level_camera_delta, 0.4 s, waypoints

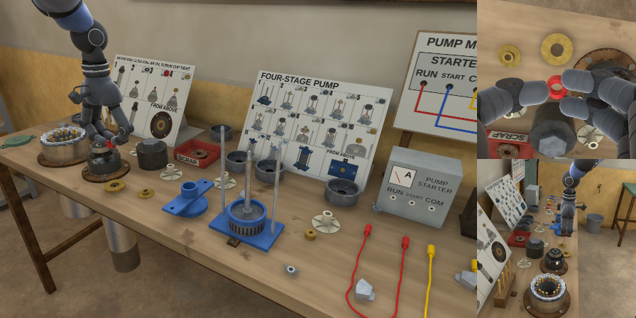R -334 348 725, 0 100 -2, -90 1 44, 10, tips 0 -19 159, 15 14 160, -15 14 161. Camera 486, 1 48 88, 100 -2 0

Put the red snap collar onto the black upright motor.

R442505571502510500490t500518489i500485491m500484491
